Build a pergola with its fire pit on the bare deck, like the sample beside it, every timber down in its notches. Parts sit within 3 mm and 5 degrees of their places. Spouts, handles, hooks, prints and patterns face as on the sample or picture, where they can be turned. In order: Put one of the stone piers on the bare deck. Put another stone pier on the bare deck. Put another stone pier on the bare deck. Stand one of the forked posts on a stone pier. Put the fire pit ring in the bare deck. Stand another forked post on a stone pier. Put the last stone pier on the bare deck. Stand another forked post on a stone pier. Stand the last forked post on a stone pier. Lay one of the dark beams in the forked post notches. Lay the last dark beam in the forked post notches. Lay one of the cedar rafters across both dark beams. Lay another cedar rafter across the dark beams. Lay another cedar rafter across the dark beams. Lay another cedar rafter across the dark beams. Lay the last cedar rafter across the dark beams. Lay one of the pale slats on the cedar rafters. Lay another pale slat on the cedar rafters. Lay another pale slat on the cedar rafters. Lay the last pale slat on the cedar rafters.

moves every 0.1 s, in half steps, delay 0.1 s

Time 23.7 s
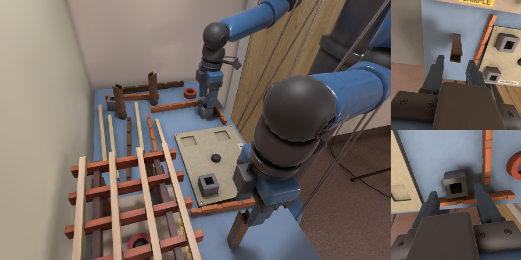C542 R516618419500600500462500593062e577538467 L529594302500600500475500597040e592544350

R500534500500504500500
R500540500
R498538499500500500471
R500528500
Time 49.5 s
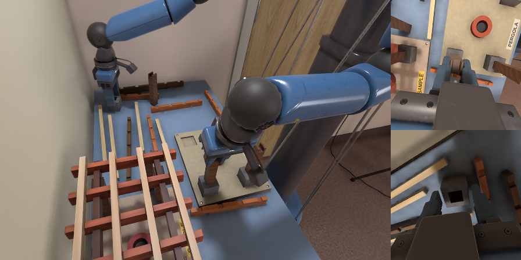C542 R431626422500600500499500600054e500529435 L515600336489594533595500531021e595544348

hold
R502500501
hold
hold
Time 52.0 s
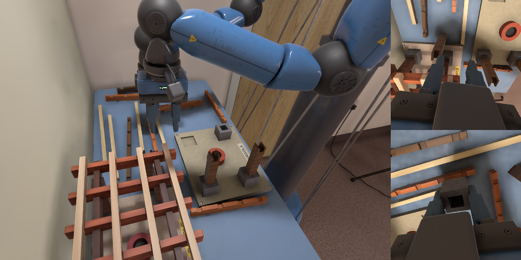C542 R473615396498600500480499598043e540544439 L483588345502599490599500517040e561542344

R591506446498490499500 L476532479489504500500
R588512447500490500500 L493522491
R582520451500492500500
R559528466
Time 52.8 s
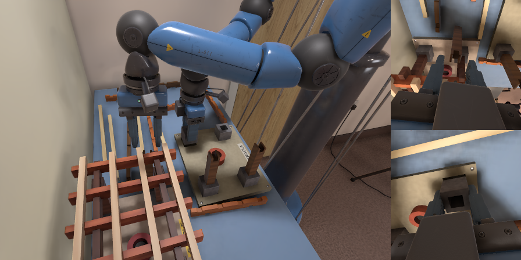C542 R501622379499600500470500595043e547545442 L476594340502598481599500514040e554540345

hold
hold
hold
R500502500 L500500500
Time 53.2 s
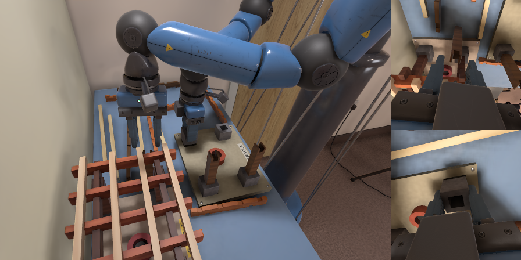C542 R501622379499600500470500595043e547545442 L476594340502598481599500514040e554540345

R499504502
R499506502
R502508501
R502508501
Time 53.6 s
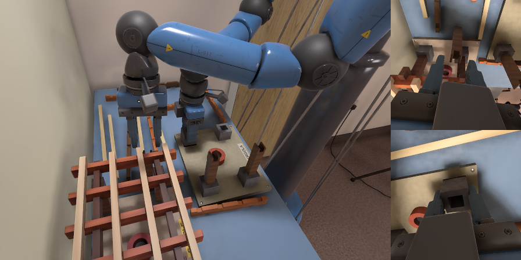C542 R501623379499600500470500595043e547545442 L476594340503598481599500514040e554540345

R500508500
R500506500
R500506500
R500506500
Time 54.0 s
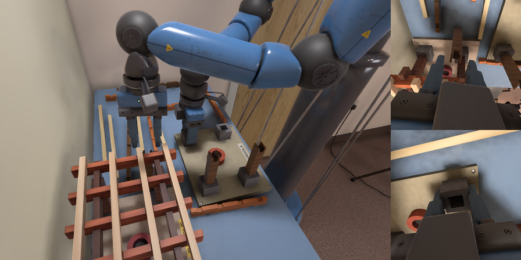C542 R501625379499600500470500595043e547545442 L476594340502598481599500514040e554540345

hold
hold
L501518496
L501536492
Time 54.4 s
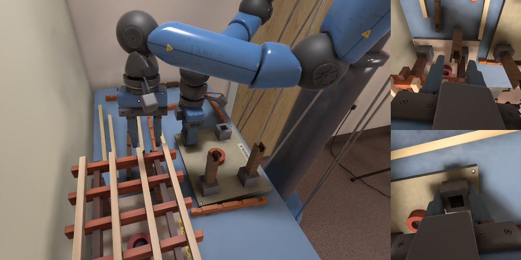C542 R501626379499600500470500595043e547545441 L476594340502598481599500514040e554540345

L502544490
R500502500499500502513 L501542492500500500471
L500532494
L499516497
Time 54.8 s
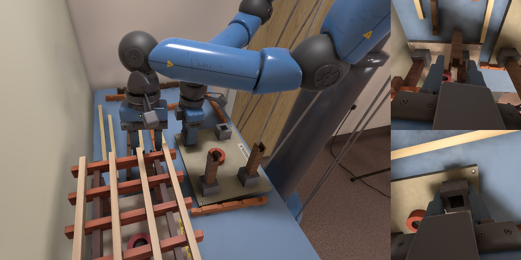C542 R501626379499600500470500595043e547545442 L477603338503598481599500514040e554541344

L500506500
hold
hold
hold
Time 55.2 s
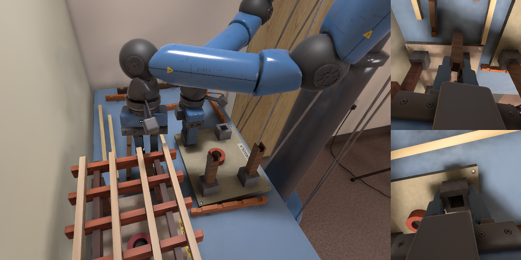C542 R501626379499600500470500595043e547545442 L477605338503598480599500514021e554540344

hold
hold
R500480500
R500456500500498500500
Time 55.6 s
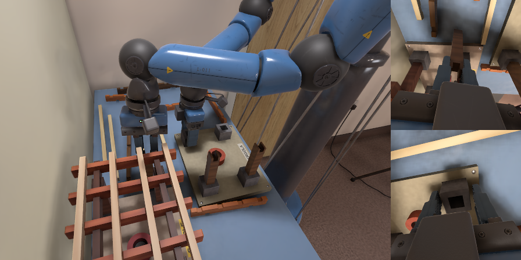C542 R501626379498600500470500595056e547545442 L477605338503598480599500514021e554540344

R498432506500494500500
R493416512501488498484 L500498500
R481410525501484498500 L499484502
R473412539500480500500 L502466505
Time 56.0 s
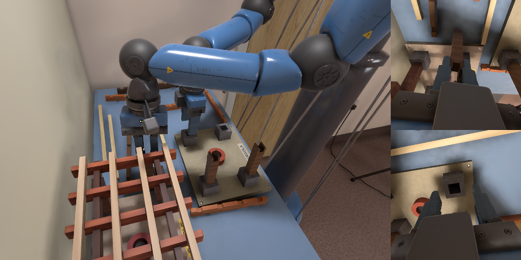C542 R500612380499600499465500594056e549545444 L477605338503598480599500514021e554541344

R465424555502476501500 L509446521500496500500
R456438566503472499500 L517436539500494500500
R450452575503470499500 L529442557498494499500
R446464580502468501500 L541456570501492498500
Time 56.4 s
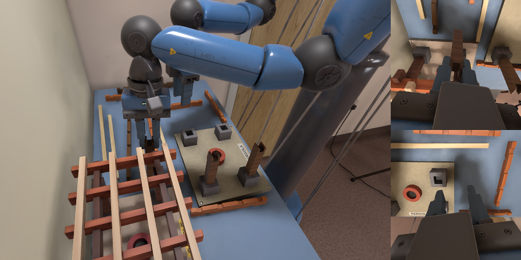C542 R493595391499600499449500586040e551545447 L478595342502598481599501516021e556541345

R444476585500468500500 L547468577501490498500
R441484586503470499500 L549480580501488498500
R441490586503472499500 L551490581501488498500
R441496586502474501500 L551496581500490500500
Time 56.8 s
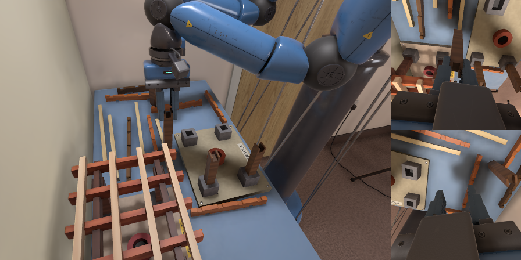C542 R481589410500600499431500572040e551545446 L488587359504598480597500523021e561542348

R443506583502478501500 L550502579502492501500
R448518576502482501500 L545506570503494499500
R462526556502486501500 L532512550501496498500
R478532532502490501500 L517518526
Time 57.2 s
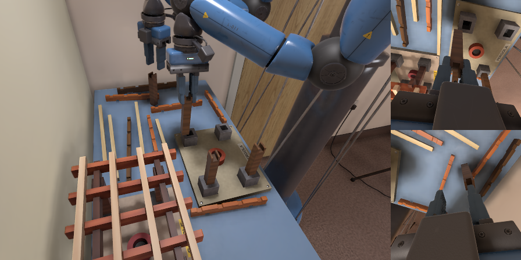C542 R469590427500600499420501559040e546545445 L499587375505598481596500529021e566543351

R490522513 L508516512
L503510503
L500504500
hold
